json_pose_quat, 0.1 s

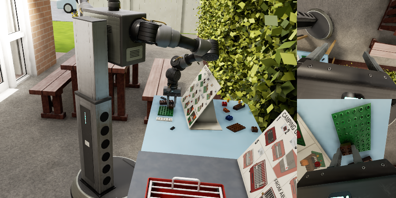R 333 -221 34, 0 0 -100, -62 79 0, 31. L 370 401 396, 0 0 -100, 82 57 0, 110. Base. Camera -972 -1289 804, 66 64 -40, 71 -71 3
{"right": {"position": [0.333, -0.221, 0.034], "rotation": [0.001, -0.326, 0.946, 0.000], "gripper": 0.031}, "left": {"position": [0.370, 0.401, 0.396], "rotation": [0.001, -0.461, -0.887, 0.001], "gripper": 0.110}, "base": [0.000, 0.000, 0.000]}

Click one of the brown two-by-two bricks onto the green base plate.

{"right": {"position": [0.333, -0.222, 0.032], "gripper": 0.000}, "left": {"position": [0.370, 0.400, 0.396]}}
